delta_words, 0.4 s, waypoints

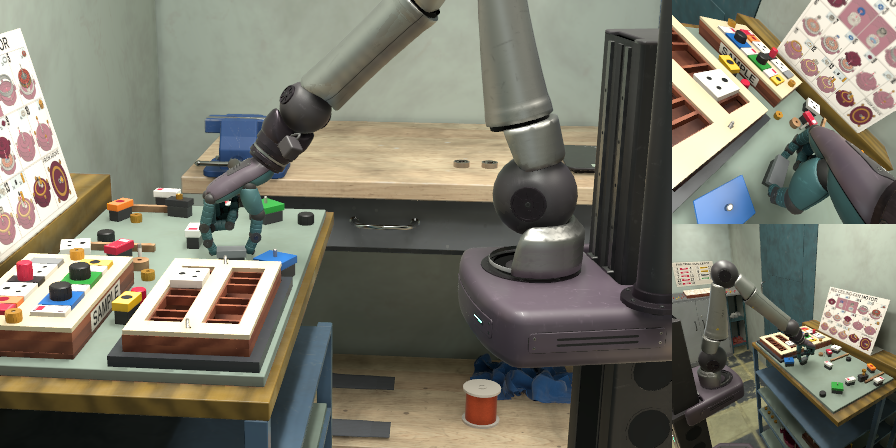R -156 498 1529, 0 100 0, -100 0 -9, 24, tips 15 20 124, 16 73 125, 6 43 71, -10 40 63, -21 39 57. Base. Camera 547, 0 29 96, 100 0 0

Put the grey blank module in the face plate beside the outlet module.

R left 1 up 23 near 4 tipaway 0 close 15t501517496i502482496m500500495r500500496l500500497 B500500500
